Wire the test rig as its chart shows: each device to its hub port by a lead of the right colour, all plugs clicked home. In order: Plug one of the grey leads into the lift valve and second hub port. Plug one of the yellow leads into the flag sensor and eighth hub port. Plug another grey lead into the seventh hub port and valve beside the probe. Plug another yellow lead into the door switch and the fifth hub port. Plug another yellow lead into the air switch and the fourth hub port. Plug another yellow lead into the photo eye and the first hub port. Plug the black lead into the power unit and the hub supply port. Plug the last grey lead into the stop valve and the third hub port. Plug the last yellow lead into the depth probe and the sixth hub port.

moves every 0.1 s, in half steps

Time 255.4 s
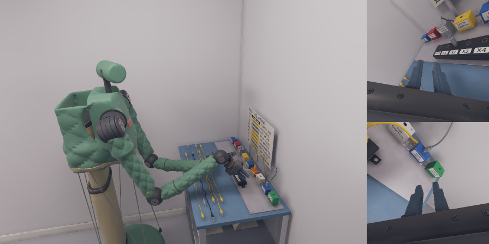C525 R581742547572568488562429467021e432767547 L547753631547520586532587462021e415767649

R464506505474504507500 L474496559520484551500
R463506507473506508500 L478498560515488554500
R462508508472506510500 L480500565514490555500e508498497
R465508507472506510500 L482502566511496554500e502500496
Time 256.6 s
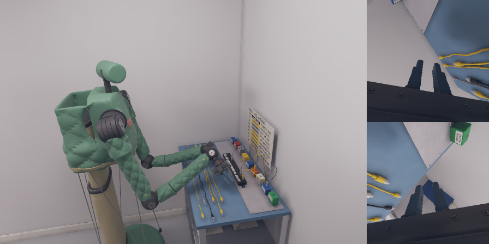C525 R557753549546561436581441502021e425770540 L534758678513541590427565481021e407770651

R447532498466504530500e489504500 L462516610495516554500
R446536495470502531500e472508532 L460516615493516555500
R446540500475500531500e456510562 L460520613489516554500e491504544
R444546499482498529500e444510574 L458528608485514552500e493502512
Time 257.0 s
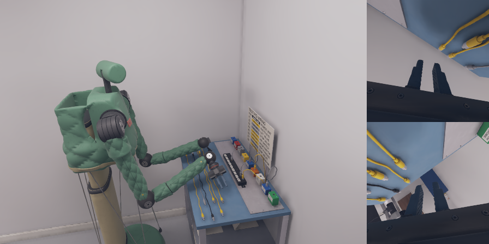C525 R546761548533555424592462512021e418772545 L526763701506551586406531488021e402772659

R448548496487496527500e448508565 L458534593485510548500e499500508
R455550495492500525500e463504550 L463534565489504537500e503500510
R467540495495504517500e482500540 L474530537495498524500e507498494
R484522498498504510500e495498528 L486518514e508498486
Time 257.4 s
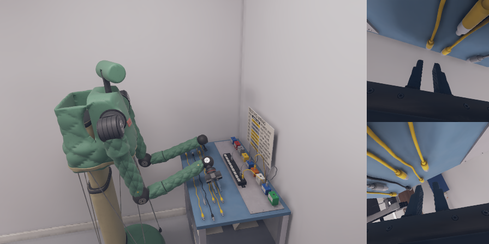C525 R538770547524556421596477513021e408773556 L519770714494557582401507488021e400772659

R494506498 Le508498490
hold
hold
L498496499
hold
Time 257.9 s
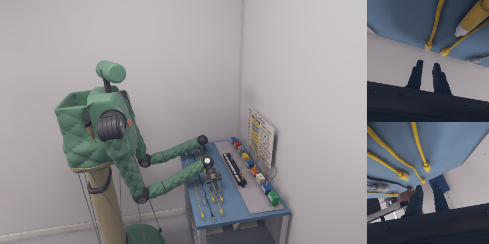C525 R538771547523556420597477513021e408773557 L519771714494557582401507488021e400772658

R499498497
R499500497
hold
hold
hold
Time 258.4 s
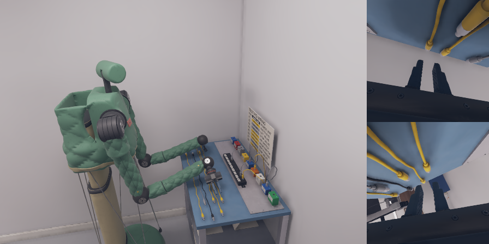C525 R538771547523556420597477513021e408773557 L519771714494557582401507488021e400772658

R509510495498500516500e527492518 L502510505498500506500
R519524490495500533500e544486546 L506524511498500510500
R522534487495500533500e544486541 L508536518498500510500
R514538486497500523500e532492517 L505542519500500506500
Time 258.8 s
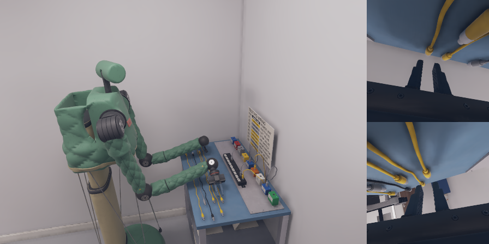C525 R541776545514557419599494513021e413771563 L520775716491558581401501488021e402772659

R507534483499500513500 L498536516
R500524485 L494524509
R497512490 L496512505500500500500
R498506495501498498480 L497504503500500500479
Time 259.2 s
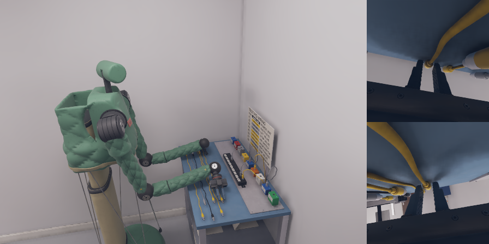C525 R542781543511557419599500513021e414771562 L520781719490557581401500488021e401772661

L499500502
R499500497500500500500
hold
hold
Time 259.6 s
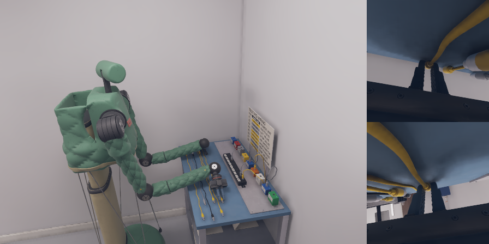C525 R542782543511557419599500513014e414771562 L520782719490557581401500488013e402772661

hold
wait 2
R500472506506502500500 L502472490498500504500
R499444513512506498500e529492508 L506444481498498504500e532490474
R503426520521510485500e533490505 L514426471498494484500e533488455
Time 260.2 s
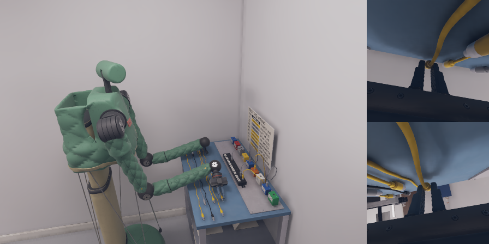C525 R543777544510560421599499512014e416771563 L521777717489558581401498488013e404771659

R503428525528516473500e527492509 L519428464496490462500e523492449
R503434525531518465500e524494503 L522430466494488450500
R505442524530518463500e522496500 L522440472491486449500e518494477
R509446521529520460500e518494503 L524444477484484448500e521494496
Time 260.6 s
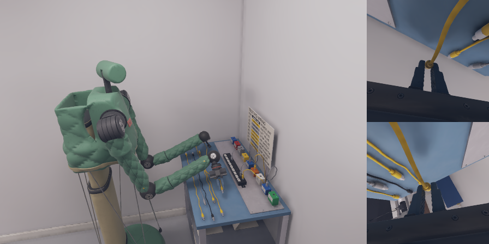C525 R544764549517573433597475497014e419770563 L526763711501563578406528479013e407770650

R511448520530520463500e519494501 L527448481478484452500e527492513
R514448519533522462500e520494499 L534444481472484456500e539488511
R517448518533522462500e522494500 L535446482467484459500e547486512
R520450515534522464500e523494507 L538444481463484463500e557482504
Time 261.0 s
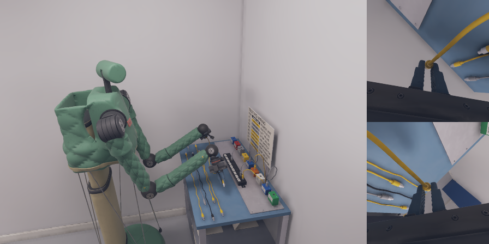C525 R547754553528580447585454475014e421769564 L533753707515574566423550461013e412769652

R523448513536524465500e529492503 L542442481460484465500e566476492
R524452510539526468500e532490506 L547442480459482468500e573470484
R526454506540526471500e536490495 L552444478458480470500e574468493
R527460507540526475500e539488501 L553450481459478473500e572468497
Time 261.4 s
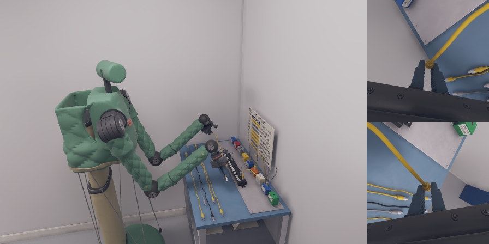C525 R552744555539585464566447447014e426768564 L543742703526585546442552437013e426763650

R529464509542526481500e542486504 L555454481459476473500e569466500
R529470514543526485500e542482513 L559458477459474475500e568464493
R529472518543526489500e542482513 L564462474460472475500e564462496
R530478532542524491500e542482508 L571466464459472479500e566460486
